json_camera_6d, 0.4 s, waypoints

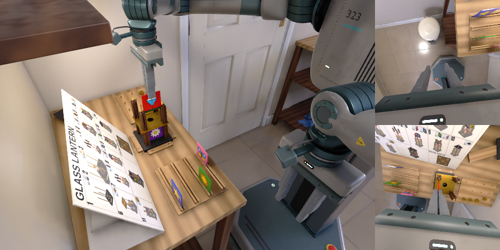R -118 -102 721, 0 76 65, -51 -56 65, 2. L 226 173 485, 1 75 66, -50 -57 65, 46. Base. Camera 630, -1 -75 -66
{"right": {"position": [-0.118, -0.102, 0.721], "rotation": [-0.859, 0.332, -0.391, -0.513, -0.561, 0.650], "gripper": 0.002}, "left": {"position": [0.226, 0.173, 0.485], "rotation": [-0.865, 0.337, -0.373, -0.502, -0.565, 0.654], "gripper": 0.046}, "base": [0.000, 0.000, 0.000]}

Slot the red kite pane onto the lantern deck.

{"right": {"position": [-0.120, -0.075, 0.742], "rotation": [-0.858, 0.339, -0.385, -0.513, -0.558, 0.653], "gripper": 0.000}, "left": {"position": [0.227, 0.173, 0.485], "rotation": [-0.865, 0.337, -0.373, -0.502, -0.565, 0.654], "gripper": 0.046}, "base": [0.000, 0.000, 0.000]}
